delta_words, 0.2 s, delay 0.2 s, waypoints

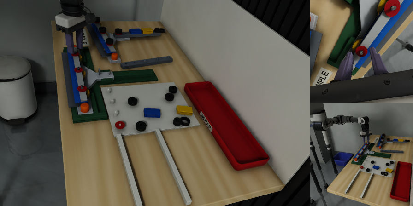R -206 471 819, 2 100 -1, -44 0 -90, 35. Base. Camera 536, 9 64 77, 99 -15 0

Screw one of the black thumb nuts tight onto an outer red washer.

R right 61 up 18 near 54 ccw 27 tipleft 1 open 6 B499500500
